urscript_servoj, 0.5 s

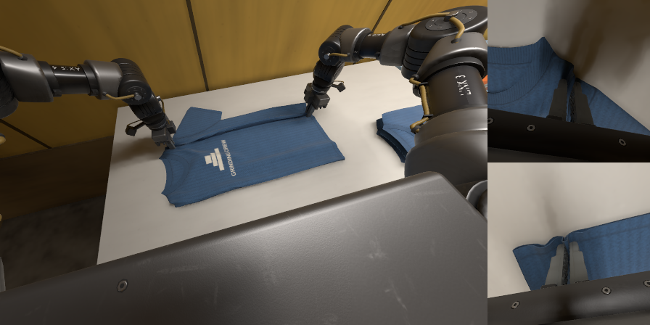R joints 98 42 -122 71 -66 14 30, 587 -452 815, 1 0 -100, -100 0 -1, 6. L joints 101 15 -124 87 -59 12 72, 566 163 814, 0 0 -100, 100 0 0, 7. Torso joints 672. Base. Head -15 60. Camera 114 -17 1350, 48 -13 -87, -26 -97 0
servoj([1.7092, 0.7403, -2.1338, 1.2393, -1.1502, 0.2412, 0.5223]) # right
rq_move(242) # right
servoj([1.7590, 0.2585, -2.1702, 1.5222, -1.0258, 0.2075, 1.2625]) # left
rq_move(239) # left
set_torso([0.672])
set_base([0.000, 0.000, 0.0000])
set_head([-0.2625, 1.0484])

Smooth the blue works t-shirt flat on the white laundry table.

servoj([1.7560, 0.7937, -2.1185, 1.3405, -1.1897, 0.2127, 0.5537]) # right
rq_move(239) # right
servoj([1.7965, 0.2870, -2.1441, 1.6147, -1.0540, 0.1964, 1.3121]) # left
rq_move(240) # left
